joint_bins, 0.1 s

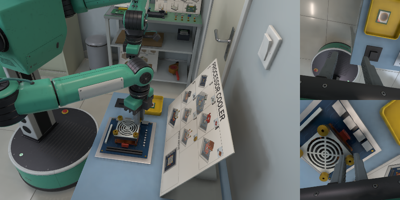R joints 92 30 -93 82 -89 89 65, 678 -155 79, 1 -1 -100, 22 97 -1, 16. L joints 102 29 -96 103 101 -87 88, 552 72 139, 0 -1 -100, 25 -97 1, 48. Torso joints 504. Camera 909 -685 675, -26 71 -66, 93 37 4

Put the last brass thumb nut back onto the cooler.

128 128 129 128 128 128 170 23 128 128 128 128 128 128 128 112 128
